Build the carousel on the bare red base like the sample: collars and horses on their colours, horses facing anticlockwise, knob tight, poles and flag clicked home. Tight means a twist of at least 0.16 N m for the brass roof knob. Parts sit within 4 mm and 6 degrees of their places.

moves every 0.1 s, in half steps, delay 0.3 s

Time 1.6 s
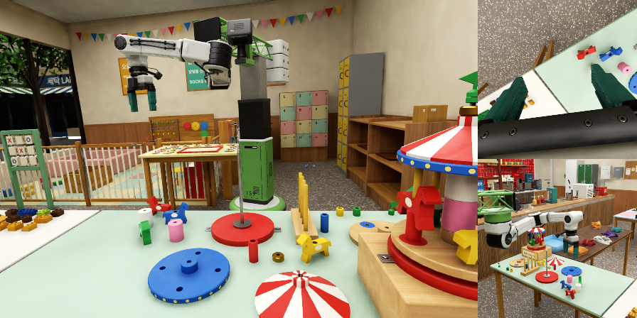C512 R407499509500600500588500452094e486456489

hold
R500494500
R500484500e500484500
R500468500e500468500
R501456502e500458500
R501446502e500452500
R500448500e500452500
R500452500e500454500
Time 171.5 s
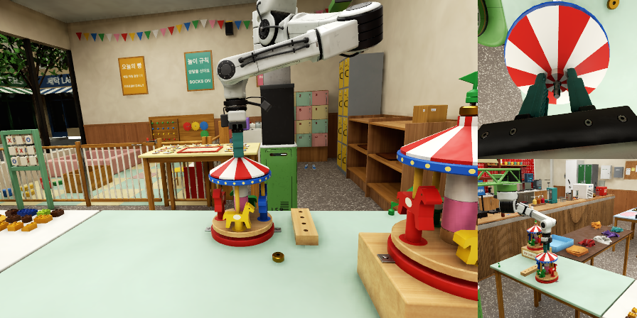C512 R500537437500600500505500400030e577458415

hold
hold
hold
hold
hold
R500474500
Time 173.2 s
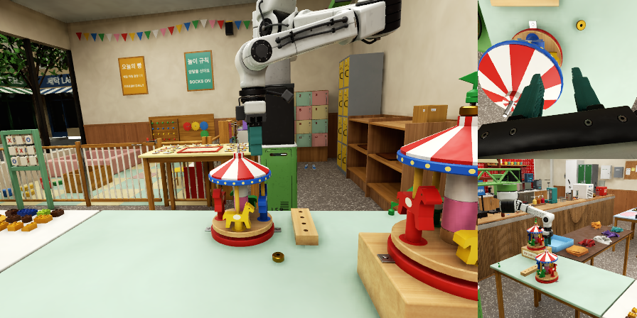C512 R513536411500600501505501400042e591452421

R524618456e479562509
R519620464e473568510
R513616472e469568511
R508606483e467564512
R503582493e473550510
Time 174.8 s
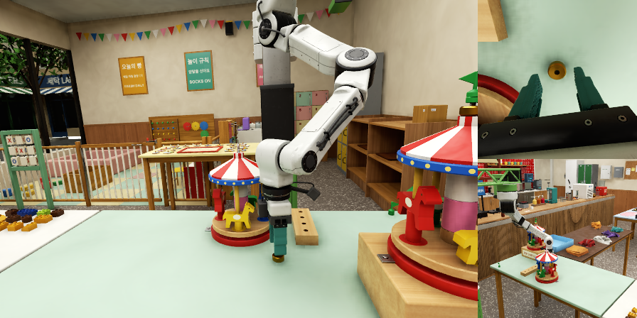C512 R521590394500600500505500400048e578483427

hold
R500500500500500500460
R498500501500500500463
hold
hold
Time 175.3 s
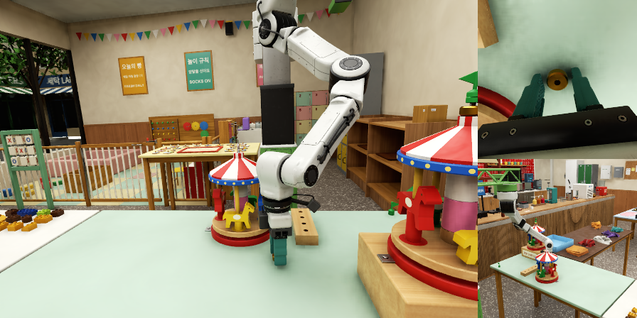C512 R521595395500600500505500400032e577485428

R500500500
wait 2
R500476500
R500450500
R500424500498498501500e535450487
R497408507500496500500e535440484
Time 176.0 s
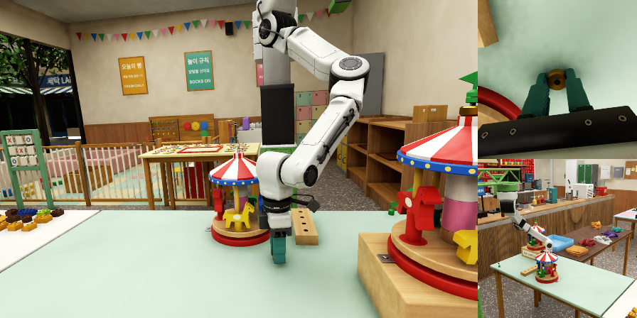C512 R521594395500600500505500400027e577485428

R493388514500490500500e538434485
R488376525500482500500e538434489
R482374535502476499500e533438493
R477378546502470499500e526448495
R471384555503462501500e518454495
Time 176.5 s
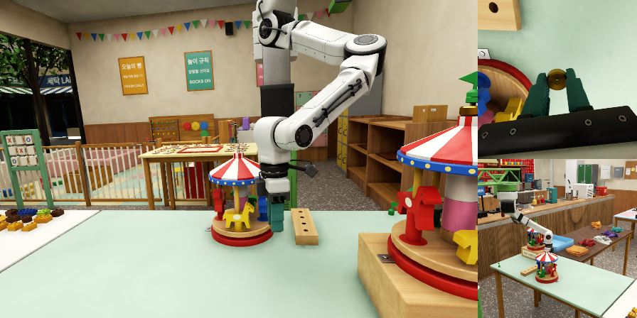C512 R520568397499600499512499401027e587469425

R468390561501458502500e513460494
R466396568500454500500e502470492
R463402575502448499500e492480488
R457408581503444501500e480490484
R455420584501442502500e468500480
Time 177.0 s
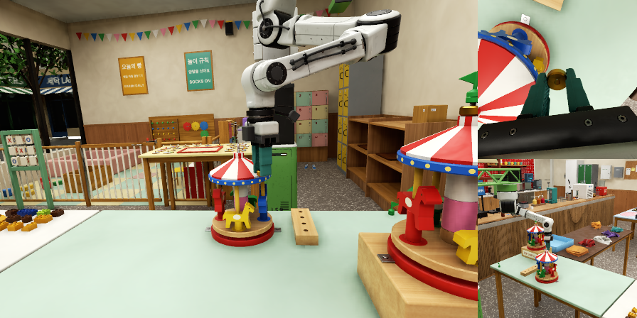C512 R513538412500600499545499411027e592457423

R454440587500440500500
R458464582500442500500
R471500555502460499500
R486526523502482499500
R497524507
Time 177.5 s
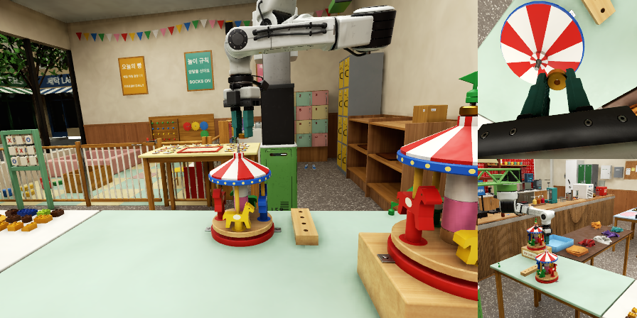C512 R502520434500600499584500445027e583459418

R499508503501498502500
R500500500
hold
hold
R500502500
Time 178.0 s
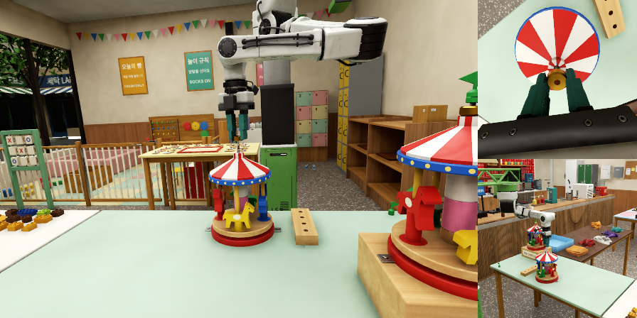C512 R500524437500600500588500453027e581463419

R497504499
R497508499
R497510499
R500510500
R500510500
R500512500
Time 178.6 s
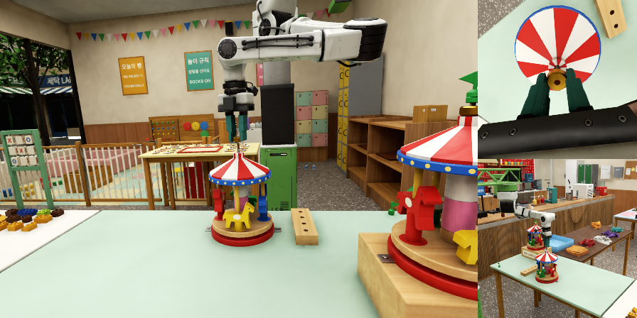C512 R500525437500600500588500453027e580464419

R500512500
R501510502
R501510502
R500510500
R500510500
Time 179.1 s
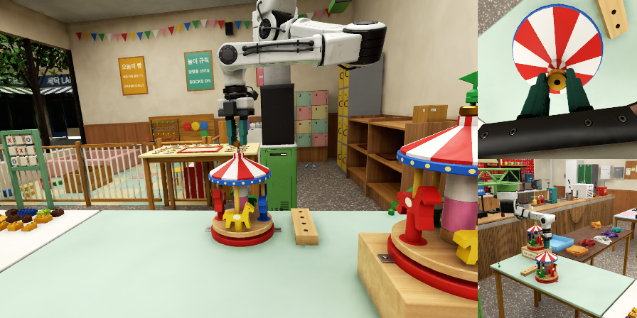C512 R500528437500600500588500453027e581466420

R500510500e496498498
R500510500
R498510501
R500498500
hold
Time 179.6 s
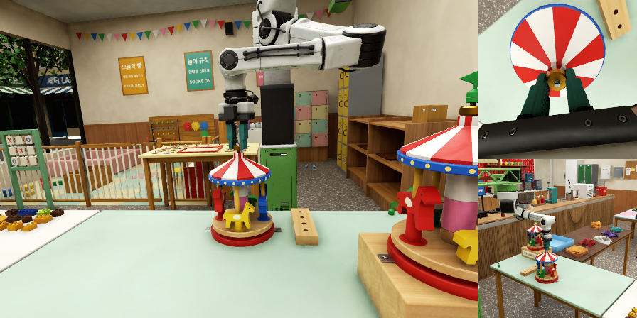C512 R500531437500600500588500452027e580466420

hold
hold
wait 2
R498500501500550500500
R498500501500600500500
R498500501500620500500e483438470
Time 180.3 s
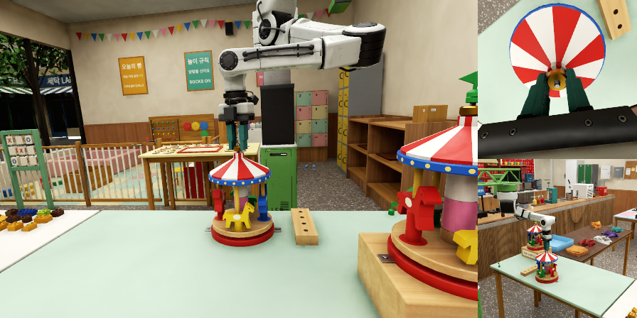C512 R500531437500600500588500452027e580466420

R500500500500622500500
R500500500500622500500
R500500500498622501500e475444480
R500500500498624501500
R500500500500624500500
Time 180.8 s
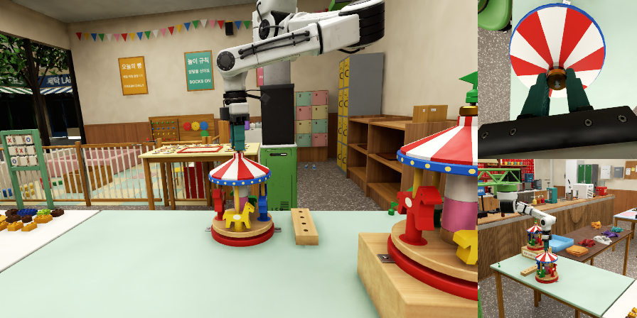C512 R500531437500600500506500400027e576453413

R500500500497622499500
R500500500498622501500e470446486
R499500498500624500500
R499500498500622500500
R499500498498622501500
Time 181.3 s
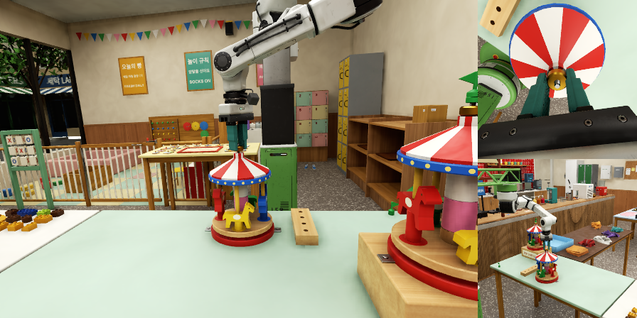C512 R500531437500600500413500451027e570439409

R499500498498624501500e467454493
R499500498500624500500
R499500498500622500500
R499500498498622501500
R499500498498614501511e466464499
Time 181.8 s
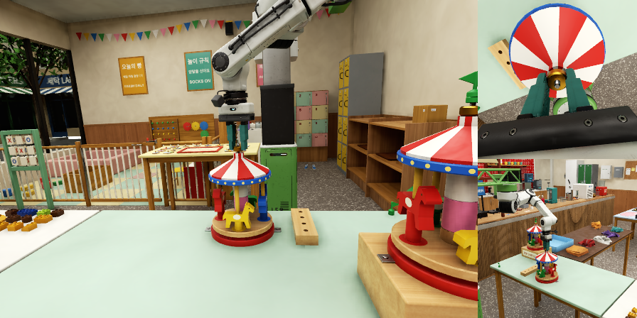C512 R500531437500600500418500557027e561427407

R497500499500574500500
hold
hold
R500498500498500501500
hold
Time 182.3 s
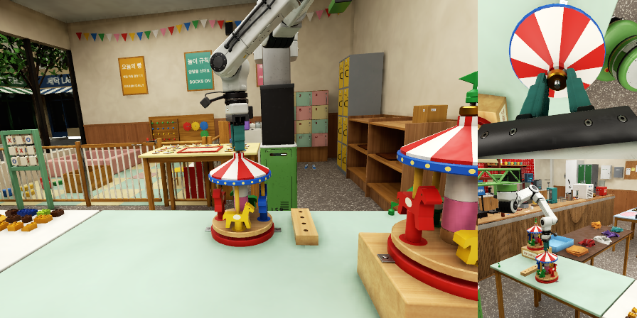C512 R499531437500600500480500598037e555420407

hold
R501500502
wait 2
R500500500
R500500500500492500500
R500500500500454500500
R500500500500412500500
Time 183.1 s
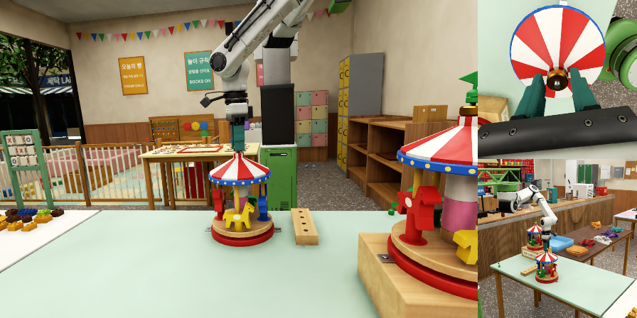C512 R500531437499600499480500598038e555420407

R500500500500388500500
R500500500500384500500e528536503
R500498500500384500500
R498498501500384500500
R501500502500384500500e528542506
